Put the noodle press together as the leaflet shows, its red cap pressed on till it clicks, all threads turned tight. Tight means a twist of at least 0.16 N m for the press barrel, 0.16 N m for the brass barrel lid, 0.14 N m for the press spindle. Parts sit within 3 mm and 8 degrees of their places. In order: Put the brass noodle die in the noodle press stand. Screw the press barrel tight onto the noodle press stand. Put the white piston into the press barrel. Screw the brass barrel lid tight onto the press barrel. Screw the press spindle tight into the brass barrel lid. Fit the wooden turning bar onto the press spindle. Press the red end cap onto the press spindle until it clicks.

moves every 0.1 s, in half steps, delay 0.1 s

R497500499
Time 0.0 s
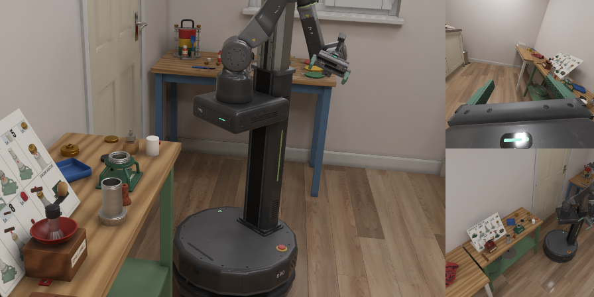C523 R592615682469511406409468526110e576524744

B500502499
B501506496
R497498499 B502513491
B503520486
B504526482
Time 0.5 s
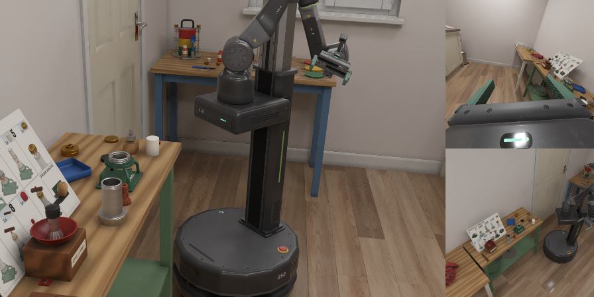C523 R592615679467511406409468528110e577524741

B505532478
B506537474
B507543470
B508548467
B508553464
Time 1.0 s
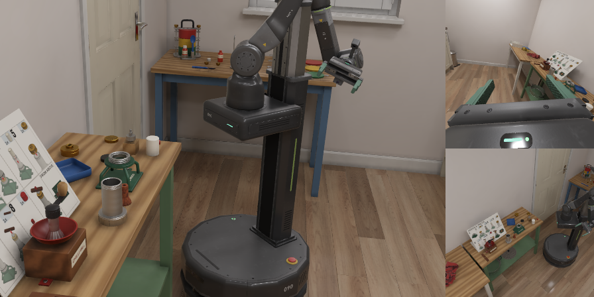C523 R595615655458511410413468537110e585524721

B509556461
B510560458
R497500500 B512564455
B512567453
B512569452
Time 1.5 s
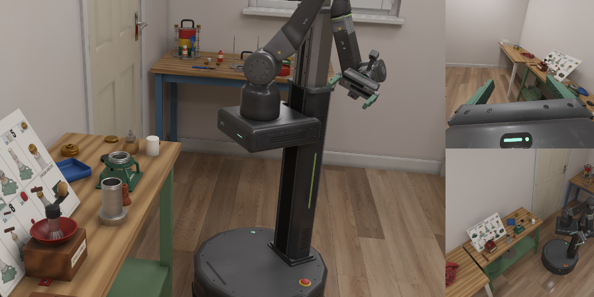C523 R594615617444511418420468550110e595524685

B512570451
B513571450
B513572450
B513572450
B513571451
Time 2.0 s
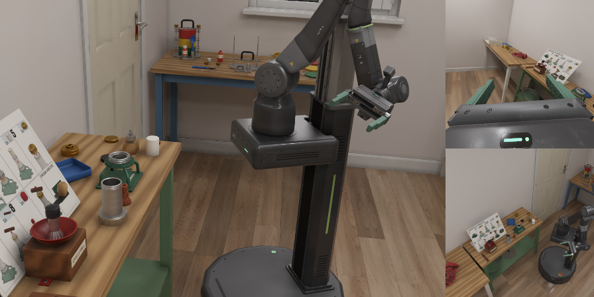C523 R586615573430511430430468564110e599524640

B513569451
B512568452
B511566454
B511563457
B510559459
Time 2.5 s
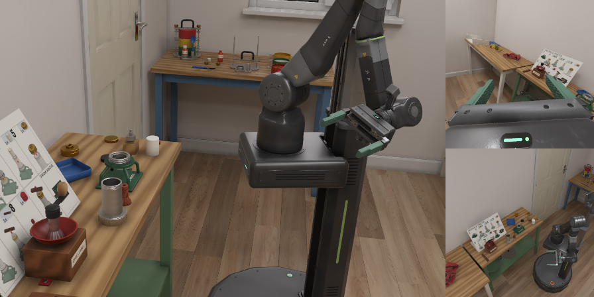C523 R570615532418511443443468575110e595524596

B510555461
B509551464
B508546468
B506541472
B505536475
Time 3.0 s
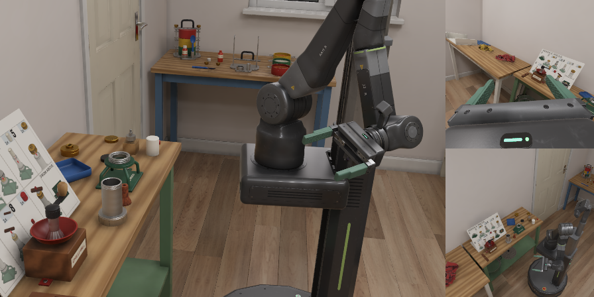C523 R553615504411511455454468583110e586524562

B504530479
B504523483
B503517488
B501511493
B500505497
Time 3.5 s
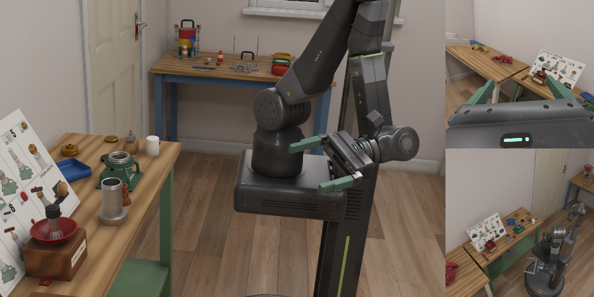C523 R544615492409511461459468585110e580524546

hold
hold
hold
hold
hold
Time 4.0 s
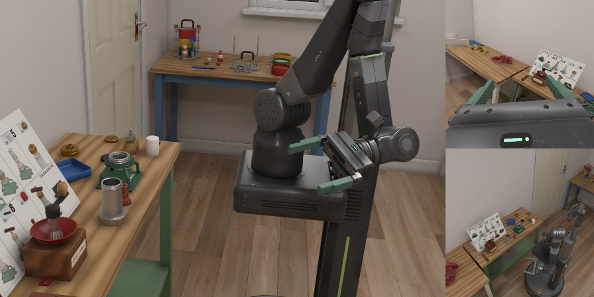C523 R544615491409511461460468586110e580524544

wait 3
R498498502e495502507
Re490506513
Re487508516
Re485510520
Re482512524
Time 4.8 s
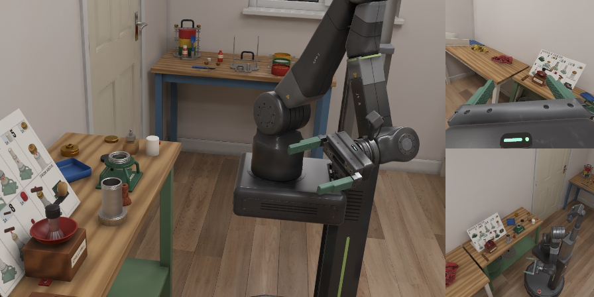C523 R544615491409512461459468585110e578526546

Re480516525
Re479518529
Re477520531
R497496504e475522531
Re477524531
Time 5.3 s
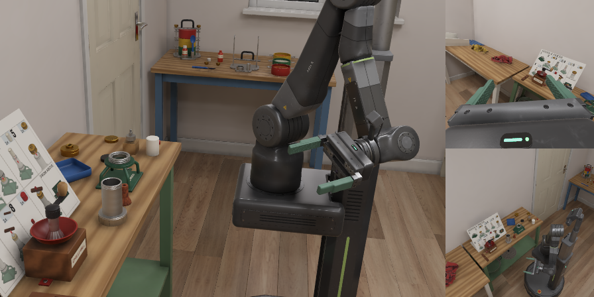C523 R544615491409512461459468585110e572530553

Re477526529
Re478528527
Re480528527
R500500502e480528525
Re482528524
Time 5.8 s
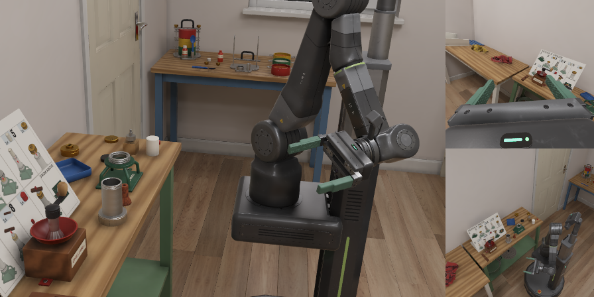C523 R544615491409512461460468586110e566537561

Re485524520
Re487520516
R498500502e490518513
Re493514509
hold
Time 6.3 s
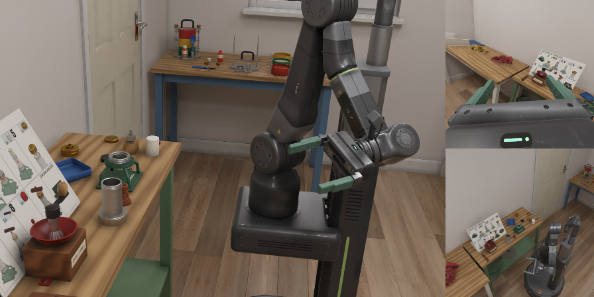C523 R544615491409512461460468586110e562543567

hold
hold
hold
R477502505
R454504507498500498497
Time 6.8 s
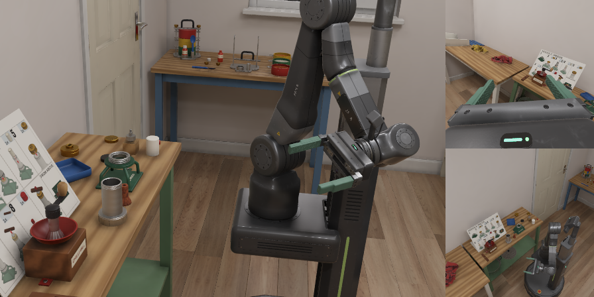C523 R543615491409511461460468585110e561544567

R423504515495500491500
R402506522492500483494
R384508531488500472500
R379510538483502463497
R379512549479506454500
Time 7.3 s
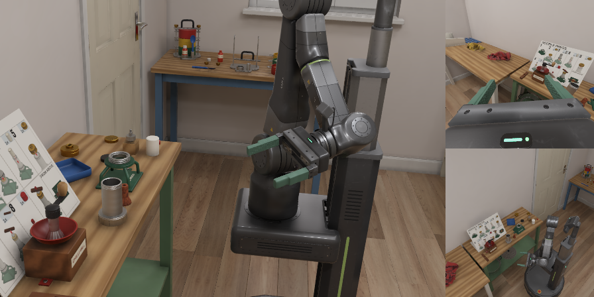C523 R519617496411523460456481587101e549541578

R384514555475508448500
R393514563474514442500
R399512568473520439495
R406512573472526441500
R412510576474532442500
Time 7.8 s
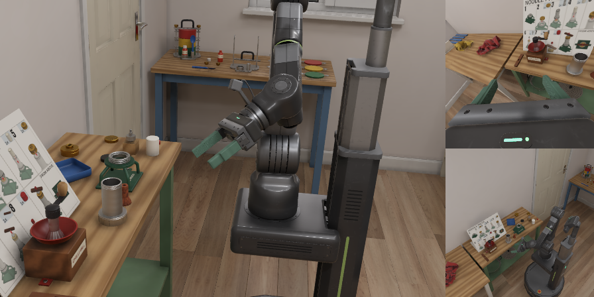C523 R492620510425553461465518592096e545542610

R417510581474540444500
R422510585476546444495
R426512590480552446500
R429510593483558451497
R431512599484566455500
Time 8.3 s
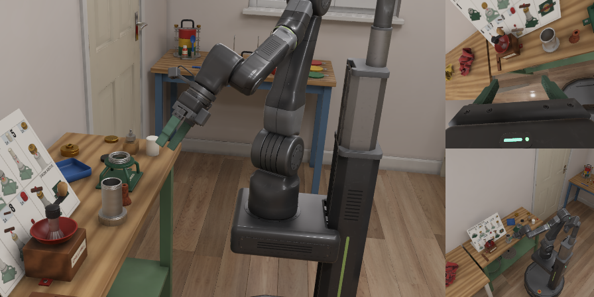C523 R468623535449581471525546585088e558543613

R431512607486572459500
R432512613487576466500
R434512615488580472495
R436514618487584482500
R439514620485586490497
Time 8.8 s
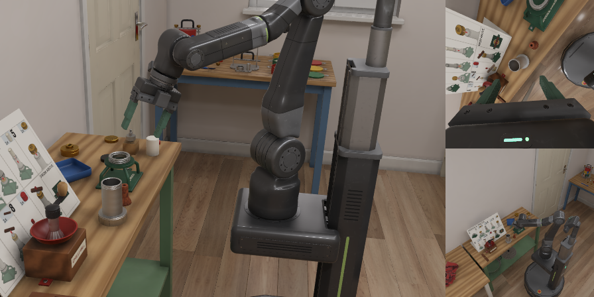C523 R450627565463592489584538539083e556541597

R443514623482584495500
R445516623482584499497
R447518623484584502500
R449520624483582504500
R453522624481580505500
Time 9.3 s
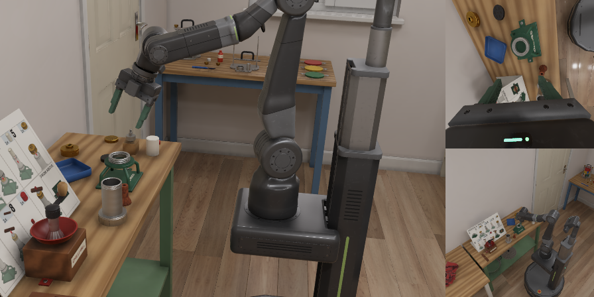C523 R435631598462593502585536462077e543540590

R457524625481576505500
R459526625483574508500
R459528625484570510497
R461532624484566510500
R463538622482562511497
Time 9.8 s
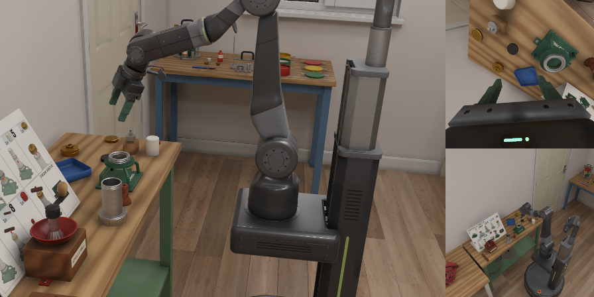C523 R424638632461591512539528412077e525542593

R466542620480556513497
R466544618480550513500
R466550616482544511500
R467558612482540509500
R470566607482532509500
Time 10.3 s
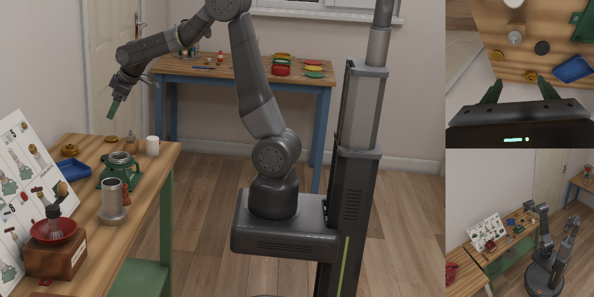C523 R414650664458590515491512401074e505548607

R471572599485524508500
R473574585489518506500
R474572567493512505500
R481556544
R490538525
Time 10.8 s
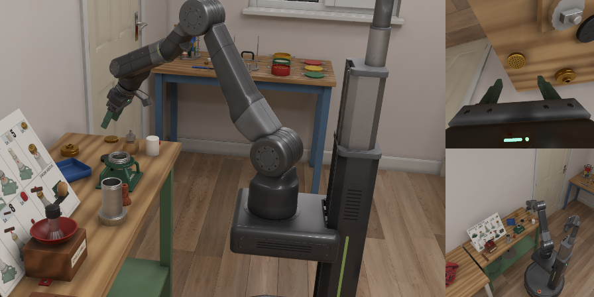C523 R407670687456589512473500404074e488562625

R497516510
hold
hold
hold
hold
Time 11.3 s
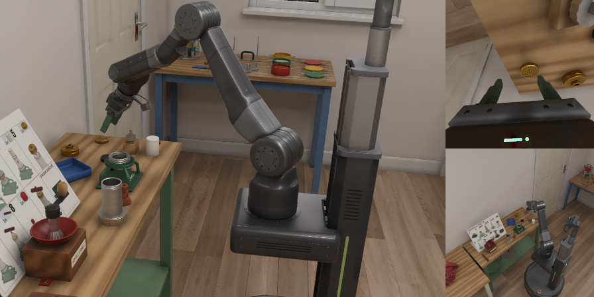C523 R406673690456589513473500404074e485566629

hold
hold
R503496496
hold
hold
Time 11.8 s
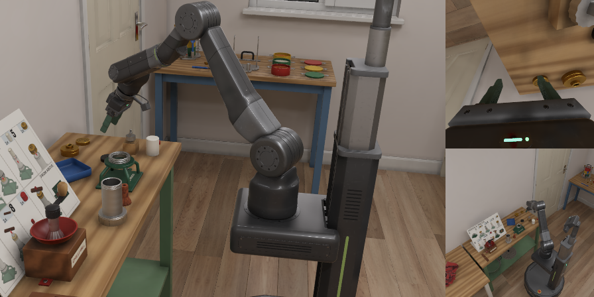C523 R406673690456589513473500404074e485566629

hold
R487498492498508498500
R470500485498520498500
R457502479499540496500
R449506474499558496500
R443506473500568498500
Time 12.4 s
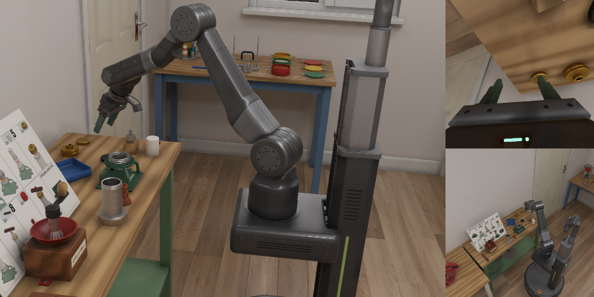C523 R400674687460590518458500409074e480568626

R443510475504570501500
R451518478505568505500
R459526480507560507500
R475530488505540507500
R491530495501518504500
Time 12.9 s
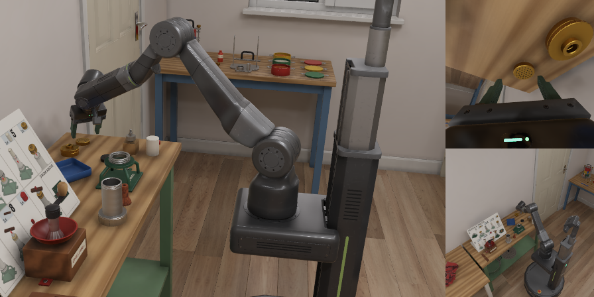C523 R386678681478589540413501450074e466578618

R500518500
hold
hold
R502498498
R502498498500500500460
R502498498500500500460
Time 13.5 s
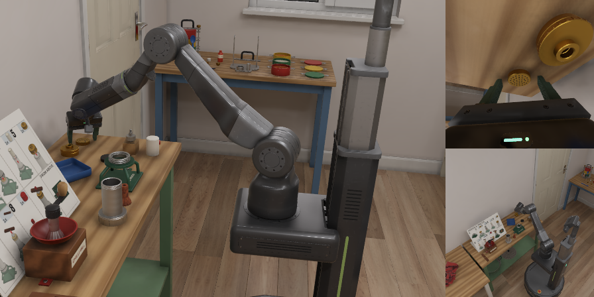C523 R384683681479588542410500457074e463581618

R500498498500500500460
hold
R502498500500500500460
R502498500500500500490
R502496498500500500490
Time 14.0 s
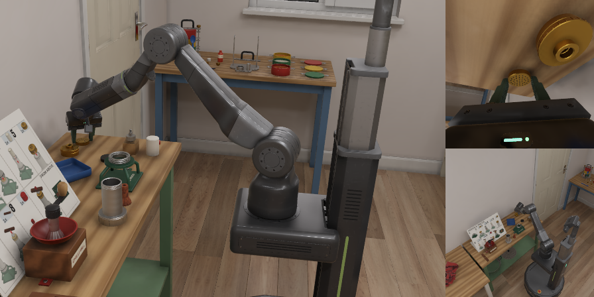C523 R384683681480588542410500457048e463581618

R502482498500500500490
R503464494
R513444480500494500500
R524428461500488498500
R535418445498478498500
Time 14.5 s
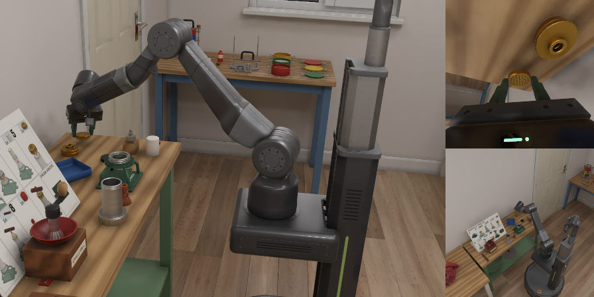C523 R386674678479588541411500454048e467577616

R540414433495468495500
R544416426495462495500
R546420422496462497500
R551436415496462497500
R557452405498460500500
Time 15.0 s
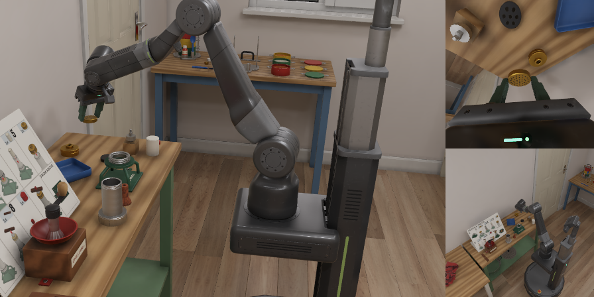C523 R397653659470590531429500429048e486558606

R560474400498460500500
R562490398498460500500
R562502398500460502500
R564508396501462504500
R564512398501462504500
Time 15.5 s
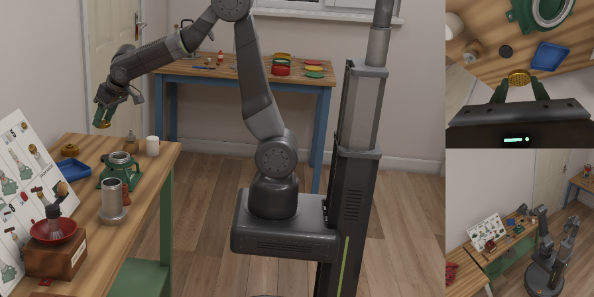C523 R413649632460590517460500408048e507546596

R561516402501464504500
R551520419501474504500
R540524437500484502500
R524528463
R511530483500496500500
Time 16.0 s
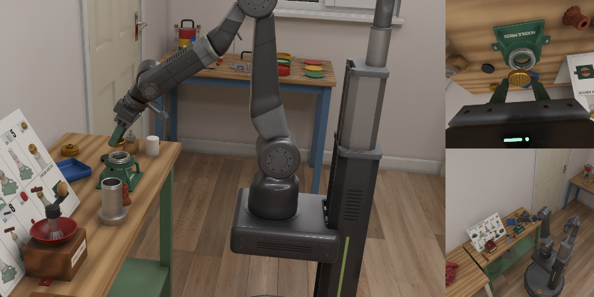C523 R427654611454588508483500401048e521542590

R503520494
hold
R502498500
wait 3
R502498502
hold
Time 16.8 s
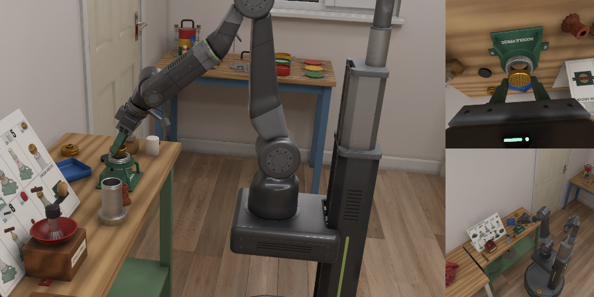C523 R427658609454588508484500401048e520543590

R500500502
hold
hold
hold
R507506497
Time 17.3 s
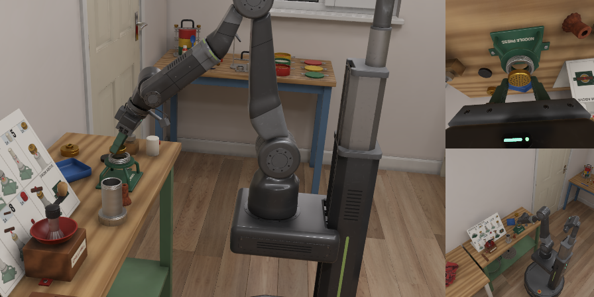C523 R427658610454588508484500401048e519543590

R509514495498500502500
R507516495
R504514499
R502508498
R502502500
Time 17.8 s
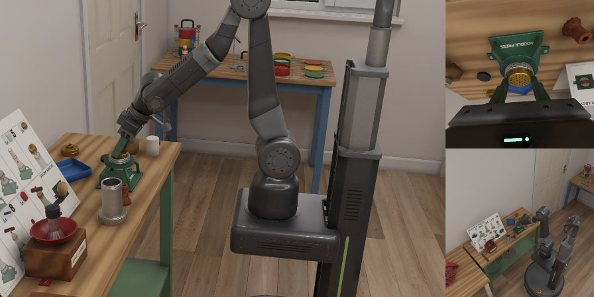C523 R428662609453588507484499401048e517543590

hold
hold
R502500500500500500517
hold
hold
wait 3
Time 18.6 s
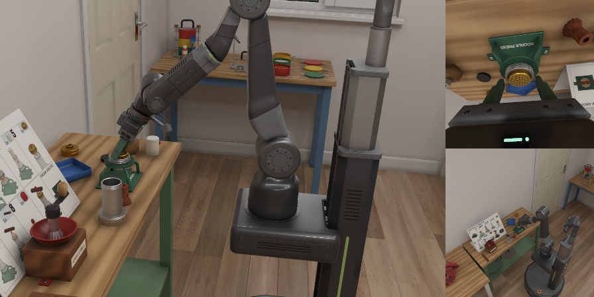C523 R428662609453588507484499401065e517543590

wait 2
R501482496
R501466490500498498505
R503464468505490495500
R505470442507480493510
R505472412508466489500
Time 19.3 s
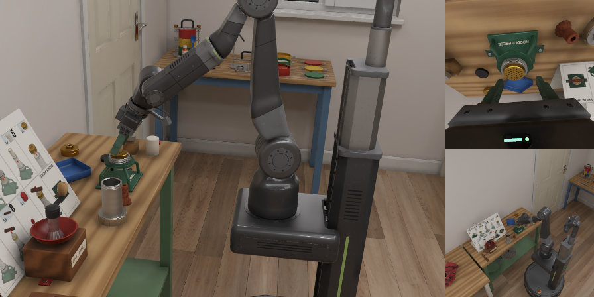C523 R429656604455589506489502401075e522542589

R508472394508452487504
R507472384508446489500
R508472382507446493500
R510478392508450485500
R512486407510454471500
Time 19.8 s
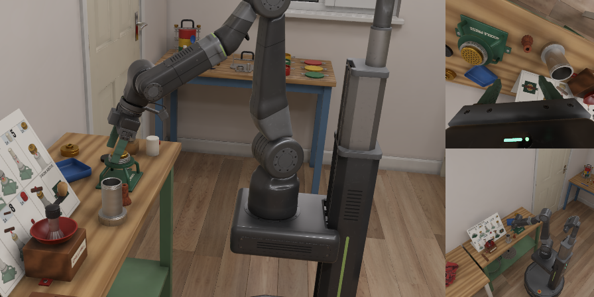C523 R430649575464593496533509406079e527541585

R512494419512460463500
R513500427510466459500
R511508437509472465500
R508518447508478475500
R507526467504488486500
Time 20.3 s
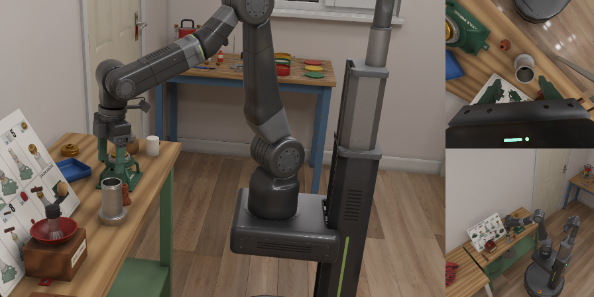C523 R433649555495600499564502423079e516544577

R504528488501496494500
R502518498
hold
hold
hold
R502500502
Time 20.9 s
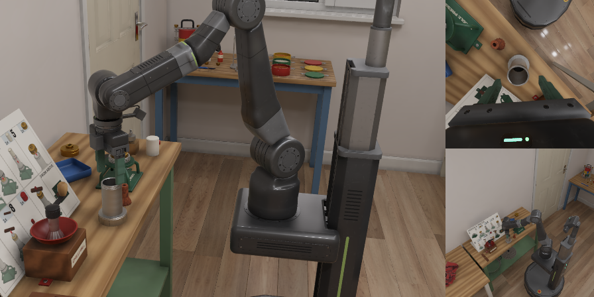C523 R434653552500600500566500425079e510547573

R502502502
R503514507
R502528510
R503544509
R501554504
